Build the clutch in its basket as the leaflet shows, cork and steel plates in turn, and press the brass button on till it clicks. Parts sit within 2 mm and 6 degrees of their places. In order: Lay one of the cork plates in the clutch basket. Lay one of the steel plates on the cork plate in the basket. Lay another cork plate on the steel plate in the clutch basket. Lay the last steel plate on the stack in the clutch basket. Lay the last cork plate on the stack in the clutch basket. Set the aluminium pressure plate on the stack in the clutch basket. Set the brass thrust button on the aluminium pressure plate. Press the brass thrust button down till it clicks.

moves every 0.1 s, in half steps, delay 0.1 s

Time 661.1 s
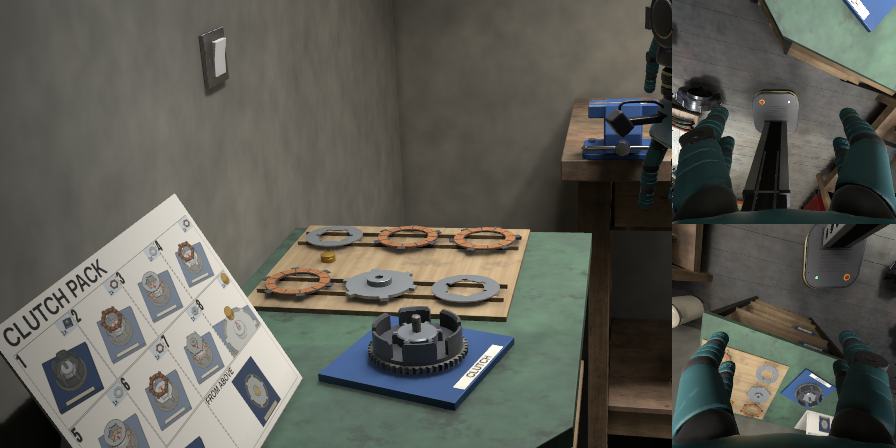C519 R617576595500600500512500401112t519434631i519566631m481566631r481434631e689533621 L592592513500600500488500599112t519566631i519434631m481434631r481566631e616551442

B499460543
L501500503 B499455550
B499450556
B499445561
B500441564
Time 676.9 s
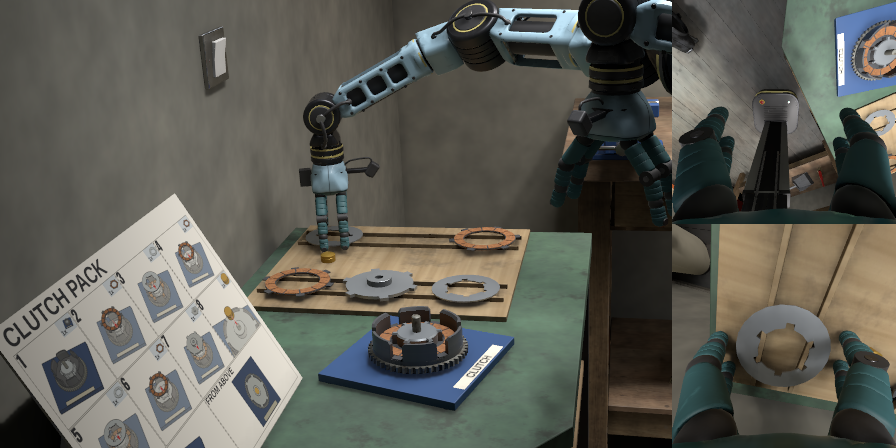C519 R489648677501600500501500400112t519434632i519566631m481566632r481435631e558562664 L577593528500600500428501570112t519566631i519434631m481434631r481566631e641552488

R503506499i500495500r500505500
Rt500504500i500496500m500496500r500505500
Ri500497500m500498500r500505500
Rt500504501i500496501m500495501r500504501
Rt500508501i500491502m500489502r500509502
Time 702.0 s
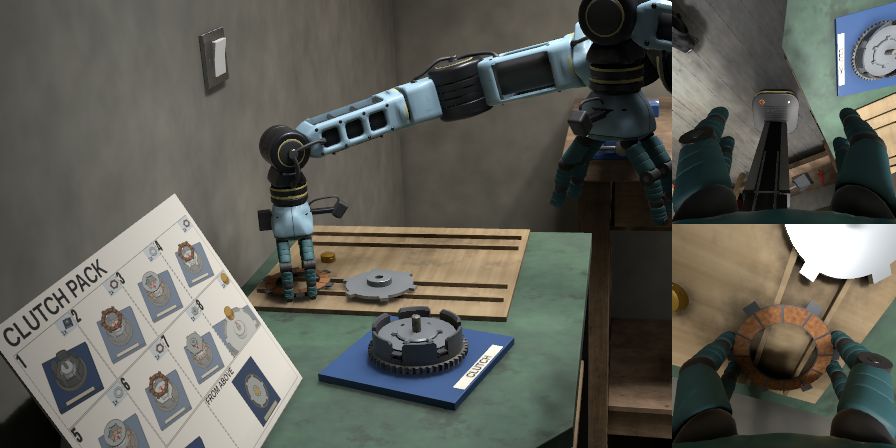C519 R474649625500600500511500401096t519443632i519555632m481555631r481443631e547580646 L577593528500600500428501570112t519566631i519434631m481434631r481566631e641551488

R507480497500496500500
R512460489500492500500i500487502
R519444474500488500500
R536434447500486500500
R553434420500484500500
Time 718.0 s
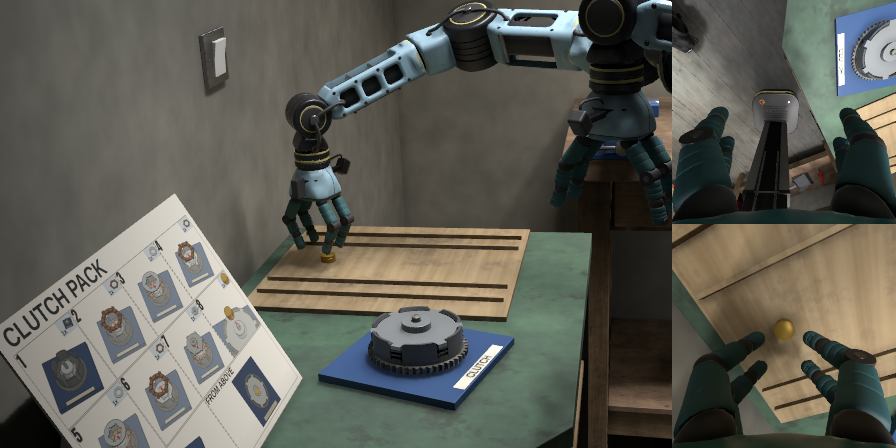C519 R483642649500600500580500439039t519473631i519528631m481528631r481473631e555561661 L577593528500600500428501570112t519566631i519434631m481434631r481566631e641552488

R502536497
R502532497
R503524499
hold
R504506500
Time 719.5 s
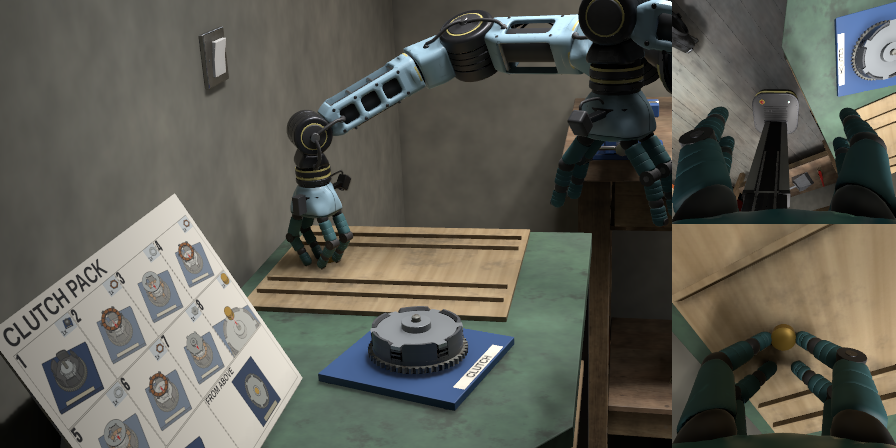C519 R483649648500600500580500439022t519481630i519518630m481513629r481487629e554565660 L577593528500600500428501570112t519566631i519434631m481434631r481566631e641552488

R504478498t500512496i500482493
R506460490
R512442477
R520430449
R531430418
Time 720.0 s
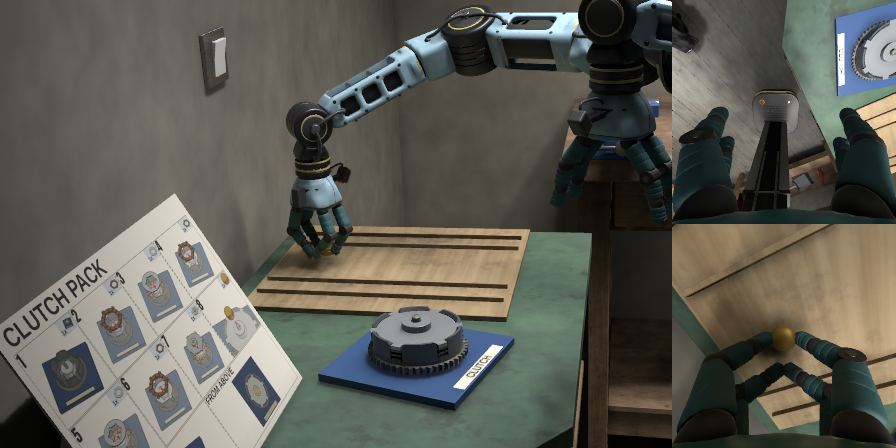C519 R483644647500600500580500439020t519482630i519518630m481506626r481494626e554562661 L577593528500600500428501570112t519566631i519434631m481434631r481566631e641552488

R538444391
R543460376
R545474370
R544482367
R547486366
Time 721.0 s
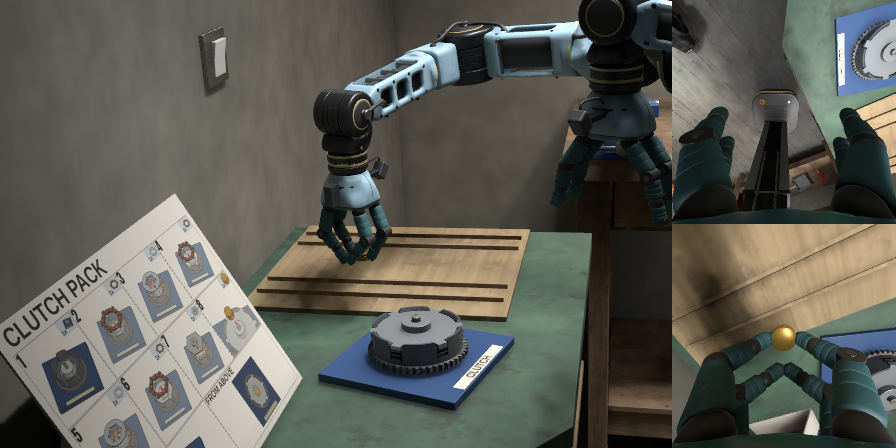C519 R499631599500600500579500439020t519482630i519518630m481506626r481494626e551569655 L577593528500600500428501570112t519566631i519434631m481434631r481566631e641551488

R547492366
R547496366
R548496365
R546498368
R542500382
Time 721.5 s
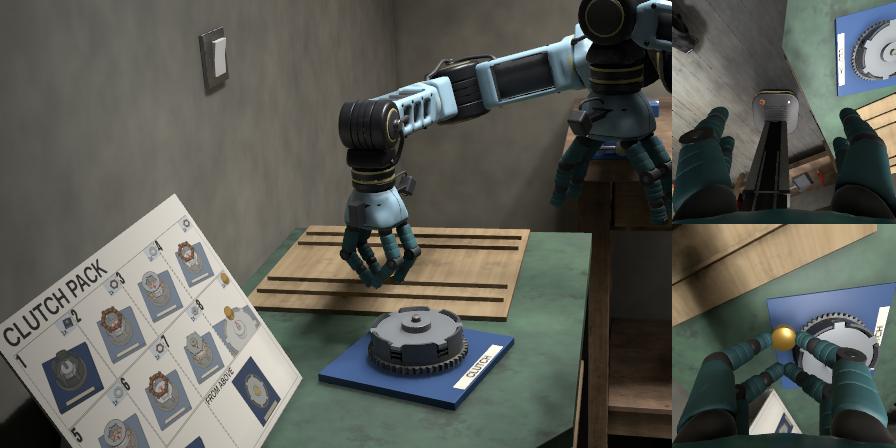C519 R507630574500600500579500439020t519482630i519518630m481506626r481494626e544581639 L577593528500600500428501570112t519566631i519434631m481434631r481566631e641551488

R535500399
R528500426
R519498451
R512498474
R507498488
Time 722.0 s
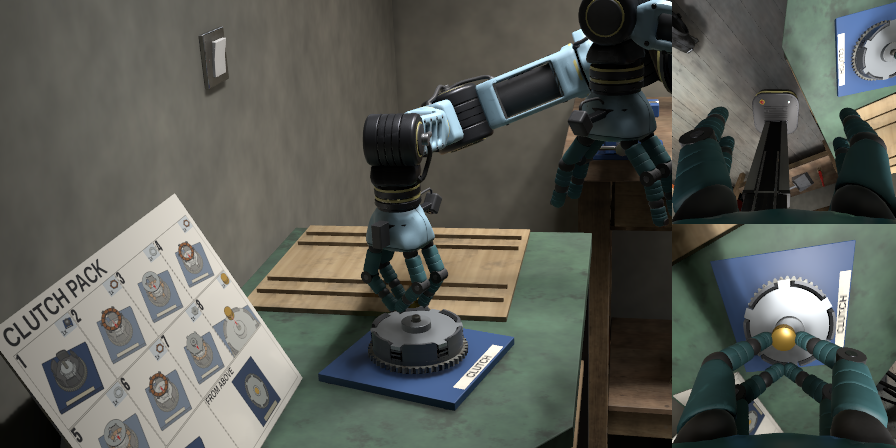C519 R514630553501600500580500439020t519482630i519518630m481506626r481494626e542587622 L577593528500600500428501570112t519566631i519434631m481434631r481566631e641551488

hold
hold
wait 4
R503500502
R503504502
R503508502
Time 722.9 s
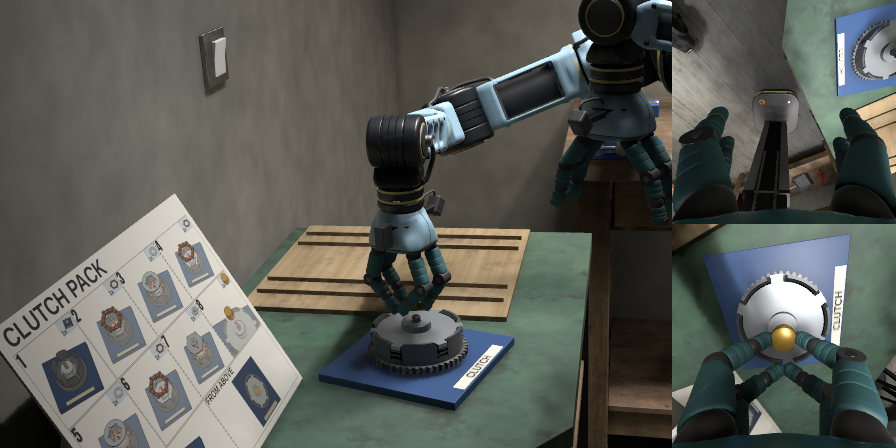C519 R515630550500600500580500439020t519482630i519518630m481506626r481494626e542587621 L577593528500600500428501570112t519566631i519434631m481434631r481566631e641551488

R503510502
R504510500
R504510500
R503510499
R503510499
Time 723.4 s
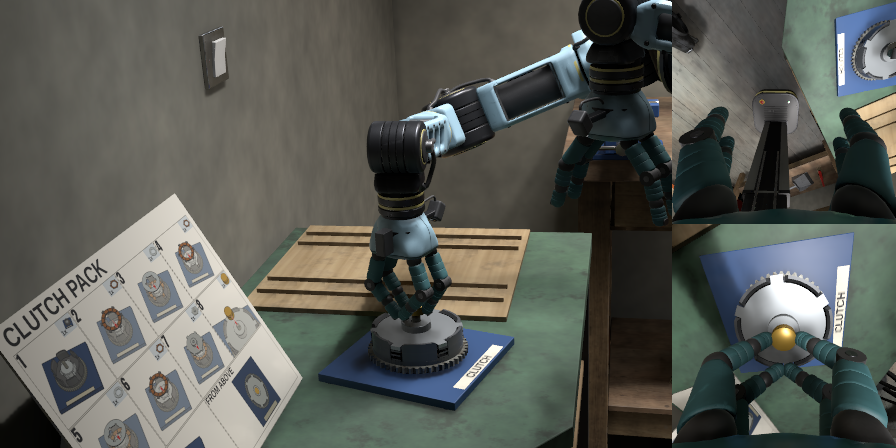C519 R515633550500600500580500439020t519482630i519518630m481506626r481494626e542588621 L577593528500600500428501570112t519566631i519434631m481434631r481566631e641551488

R502510501
R502510501
R502508501
hold
hold
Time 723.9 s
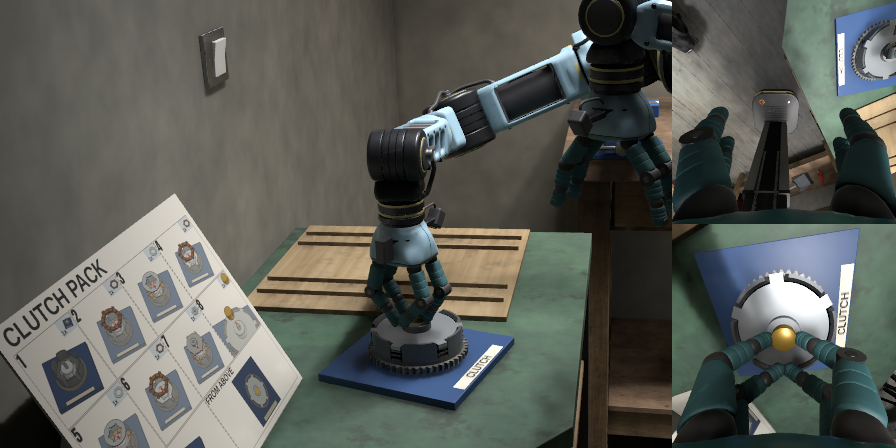C519 R515635550500600500580500439020t519482630i519518630m481506626r481494626e543588621 L577593528500600500428501570112t519566631i519434631m481434631r481566631e641551488

Rt500509498i500486495m500496499r500504499
Rt500503500i500495499m500499500r500501500
Rt500499500i500501500m500501500r500499500
Rt500497500i500503500m500503500r500497500
Rt500496500i500504500m500504500r500496500
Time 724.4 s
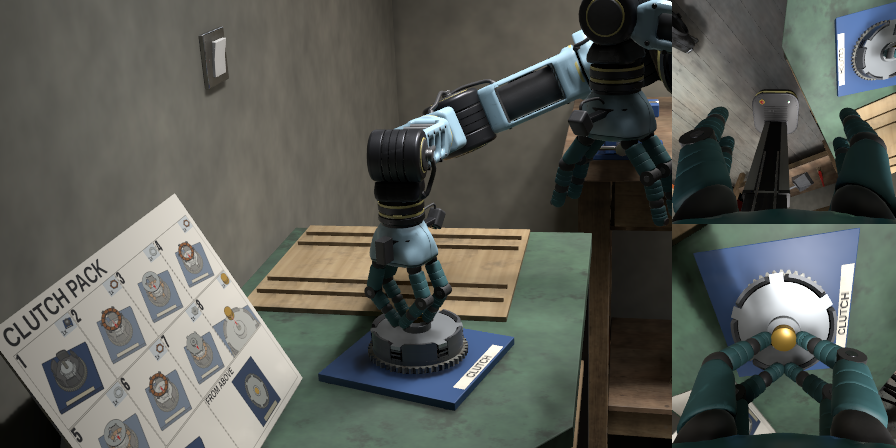C519 R515635550500600500580500439023t519480630i519520631m481507627r481493627e543588621 L577593528500600500428501570112t519566631i519434631m481434631r481566631e641551488

hold
R504498500t500499500m500508501r500493501
Rt500499500i500502500m500510503r500490503
Rt500499500m500511503r500489503
Ri500502500m500509503r500491503
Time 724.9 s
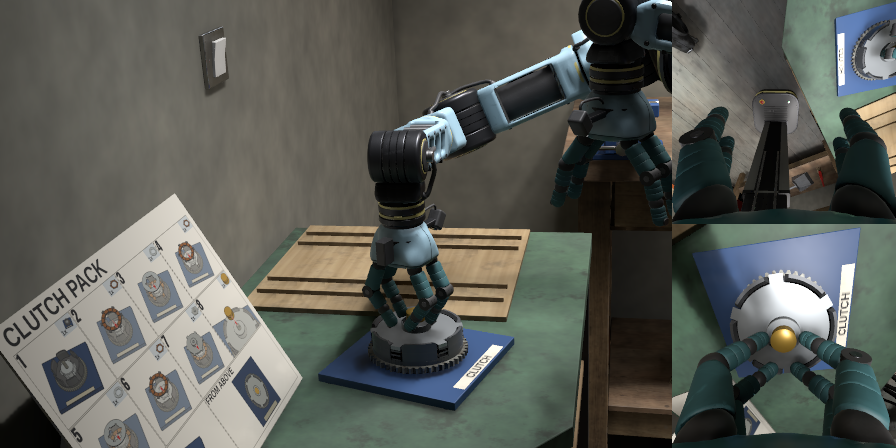C519 R515635550500600500580500439030t519477630i519523631m481516628r481484628e543588622 L577593528500600500428501570112t519566631i519434631m481434631r481566631e641551488

R503496499t500499500m500506502r500494502
R503488499m500504501
R503478499t500503501i500496501m500497501r500503501
R503472499
R503474499t500504500i500496500
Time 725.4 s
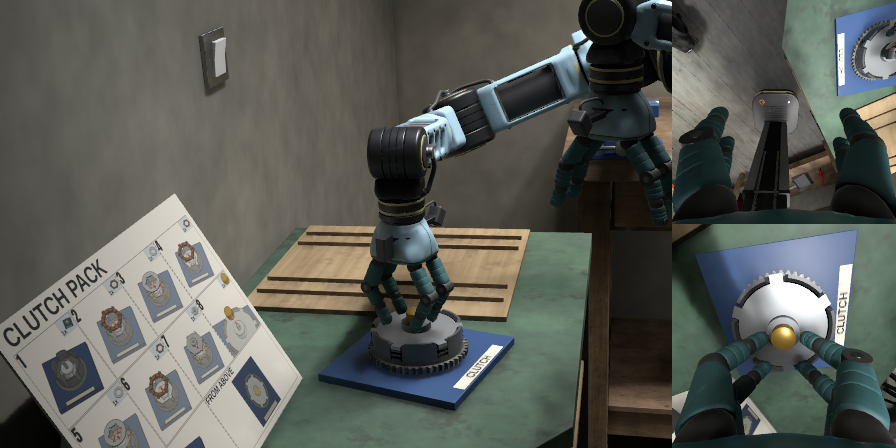C519 R515634550500600500580500439030t519477631i519523631m481522631r481478631e542588621 L577593528500600500428501570112t519566631i519434631m481434631r481566631e641551488

R503482499t500505500i500494500m500495500r500505500
Rt500505500i500494500m500495500r500505500
R502502501t500505500m500495500r500505500
R502508501t500505500i500494500m500495500r500505500
R503514502t500505500i500494500m500495500r500505500
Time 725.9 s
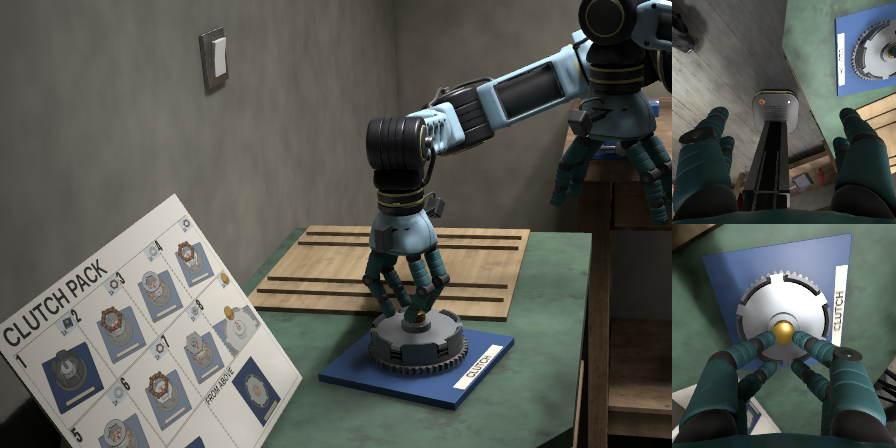C519 R515631550500600500580500439016t519484631i519516631m481515631r481485631e542587621 L577593528500600500428501570112t519566631i519434631m481434631r481566631e641551488

R504514500t500505500i500495500m500495500r500505500
R504514500t500503499i500494498m500495498r500505498
R503518499t500509496i500486494m500488495r500512495
R503520499t500514494i500479490m500482491r500518491
R502520501m500484492
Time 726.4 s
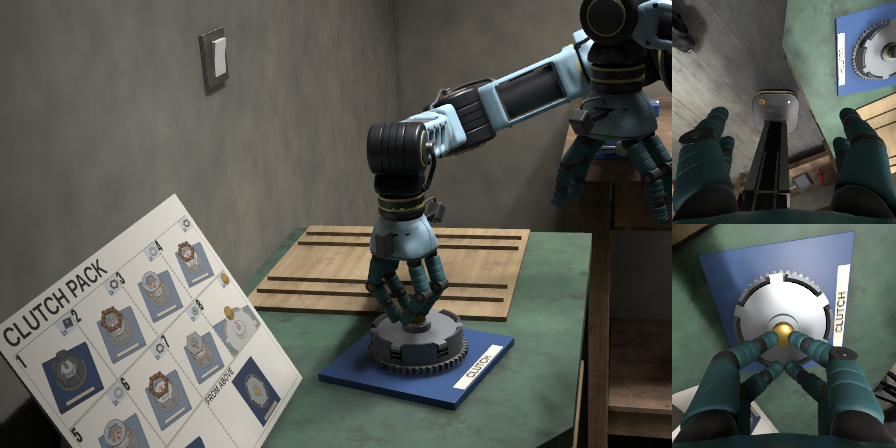C519 R515633550500600500580500439008t518487631i519512631m481506629r481494629e542588621 L577592528500600500428500570112t519566631i519434631m481434631r481566631e641551488

hold
R502516501
R502504501
R503486502m500487494r500512494
R505460503t500505498i500490496m500497498r500503498
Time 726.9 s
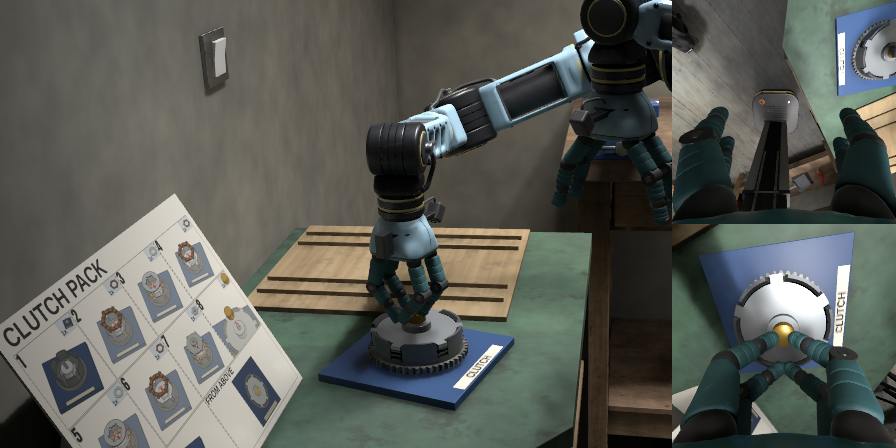C519 R515633550501600501580500439008t518487631i519512631m481506629r481494629e542588621 L577593528500600500428500570112t519566631i519434631m481434631r481566631e641552488

R510434506t500488500i500510500m500516502r500484502
R524402515t500474501i500525500m500530502r500470502e490462512
R541390526t500474502i500530502m500529502r500471502e487444525
R551396532e487434535
R553414536t500494500e491436540
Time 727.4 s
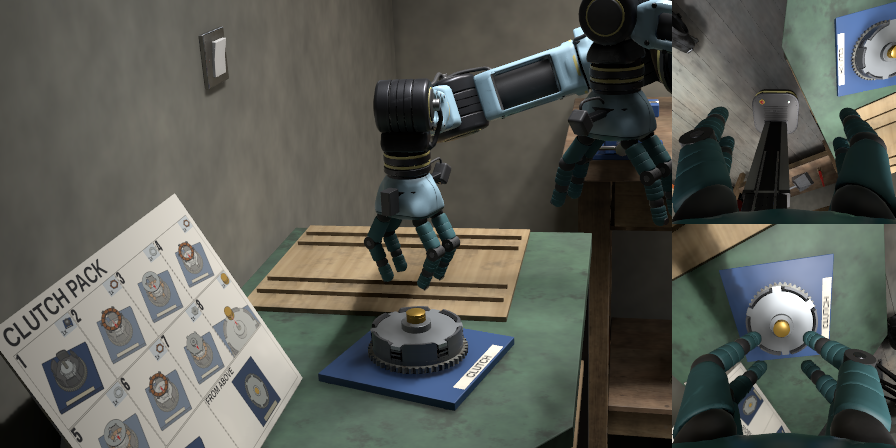C519 R518617553499600500580500439049t518466631i519531631m481531631r481469631e541582623 L577592528500600500428500570112t519566631i519434631m481434631r481566631e641551488

R546438532m500504500
R536458525
R524476515
hold
hold
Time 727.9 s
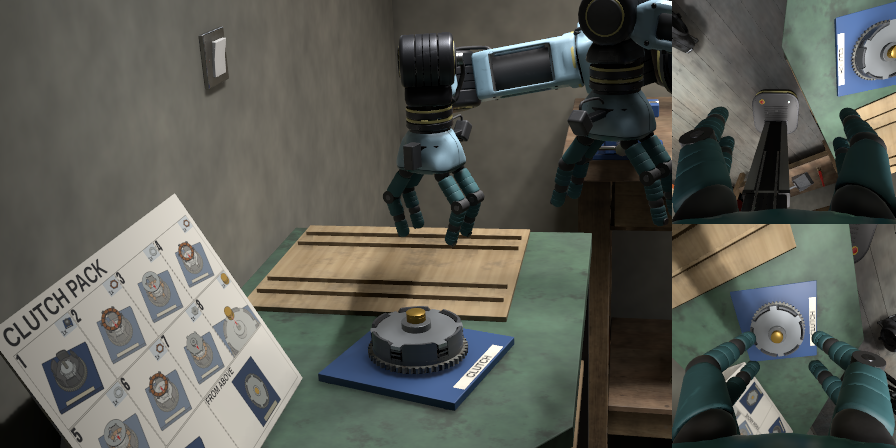C519 R526607558500600500580500439058t518463631i519537631m481537631r481464631e540574630 L577592528500600500428501570112t519566631i519434631m481434631r481566631e641551488

hold
R503498502
hold
hold
hold
hold
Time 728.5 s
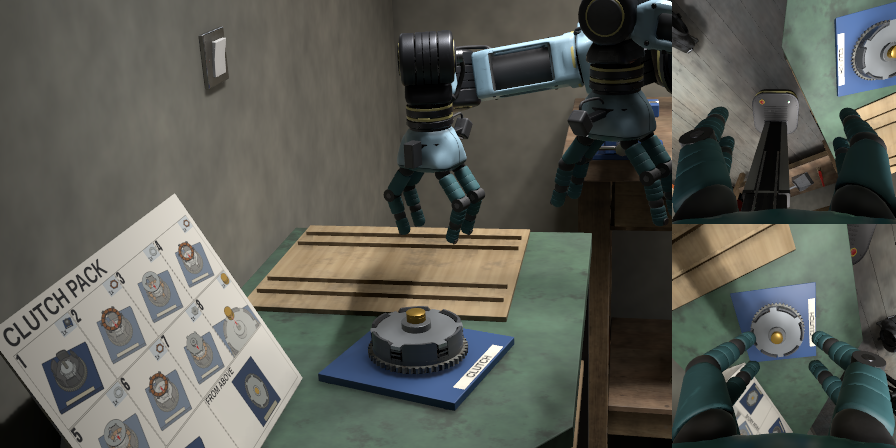C519 R526607559500600500580500439058t518463631i519537631m481537631r481464631e540574630 L577593528500600500428501570112t519566631i519434631m481434631r481566631e641551488

hold
hold
hold
hold
hold
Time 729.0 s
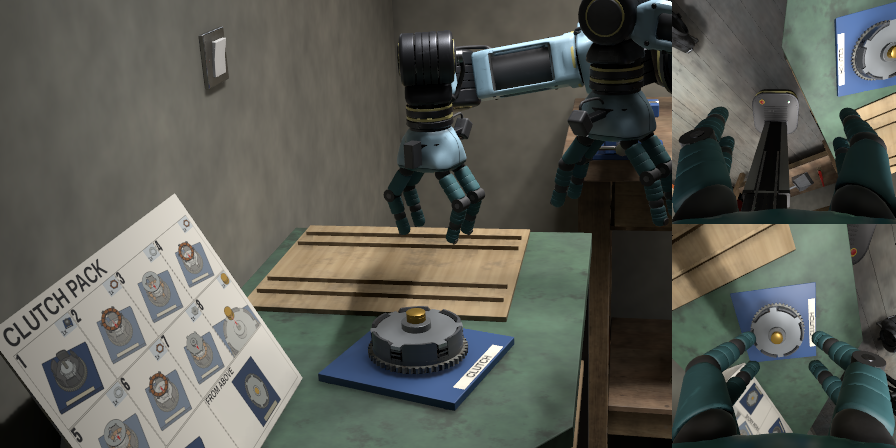C519 R526607559500600500580500439058t518463631i519537631m481537631r481464631e540574630 L577593528500600500428501570112t519566631i519434631m481434631r481566631e641551488

done
